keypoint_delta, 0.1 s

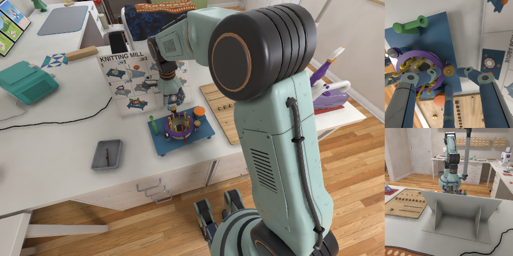R -91 492 461, 0 100 0, 34 0 94, 35, tips 0 -26 147, 22 13 147, -22 13 147. Camera 642, 0 83 55, 100 0 0

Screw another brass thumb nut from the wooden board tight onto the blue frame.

R500513500498500496502500504t500500500i501500500m500500500
